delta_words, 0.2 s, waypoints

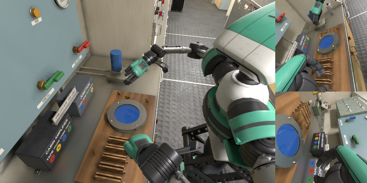R -31 548 683, -66 75 9, -34 -19 -92, 20, tips 15 29 125, 24 64 125, 6 64 126, -10 41 66, -22 39 59. L 35 502 237, 0 100 0, 34 0 -94, 25, tips 15 -27 124, 23 -67 126, 6 -68 125, -10 -40 66, -22 -39 59. Base. Camera 722, 3 68 74, 100 -4 0

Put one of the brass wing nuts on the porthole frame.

R right 45 down 30 away 6 tipnear 6 cw 8 tipright 19 close 1t500500499i500500500m501500499r500500500l500500500 L down 1 open 1t500500500i500500500m500500500r500499499l500500500 B500500500
